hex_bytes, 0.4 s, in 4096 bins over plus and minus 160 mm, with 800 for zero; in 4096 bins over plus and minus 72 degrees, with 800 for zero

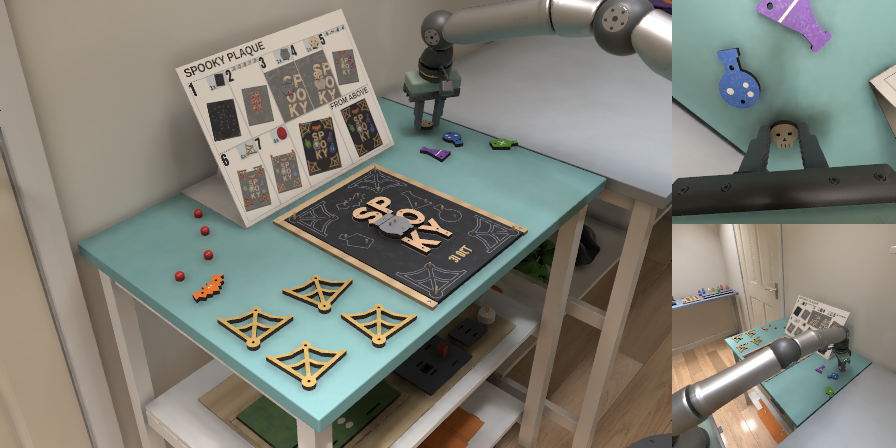R 190 713 1444, -4 98 18, -97 0 -25, 31. Base. Camera 1537, -1 56 83, 100 1 0

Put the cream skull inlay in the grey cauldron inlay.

9C392B5FF8547FE9E1CA5800800800
